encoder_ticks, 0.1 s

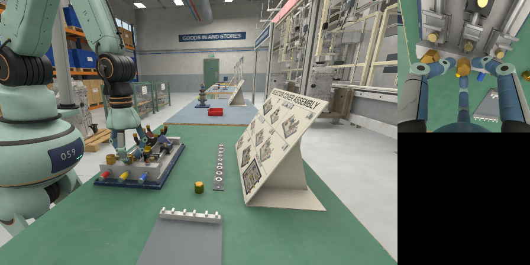R joints 11 25 129 3 20 2, 356 -72 890, 0 0 -100, 96 -27 0, 32, tips 0 -24 146, 21 12 146, -21 12 146. Torso joints 305. Base. Camera 646 -556 1120, -14 95 -29, 99 14 -2
2172,2338,3519,2078,2272,2072,32,0,-24,146,21,12,146,-21,12,146,305,0,0,2048

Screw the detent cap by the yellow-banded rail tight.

2172,2338,3519,2079,2271,1770,32,0,-24,146,20,12,146,-20,12,146,305,0,0,2048
